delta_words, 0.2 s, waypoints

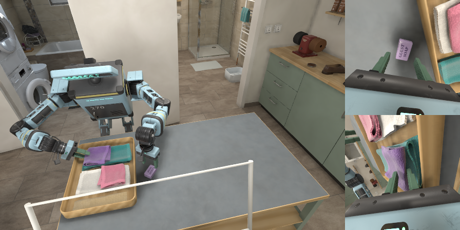R -537 859 785, 79 60 14, -59 80 -10, 24. L -153 829 687, 0 100 1, -89 0 45, 64. Base. Camera 910, -3 60 80, 100 4 0

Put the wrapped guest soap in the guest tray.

R left 7 up 5 near 1 tipaway 0
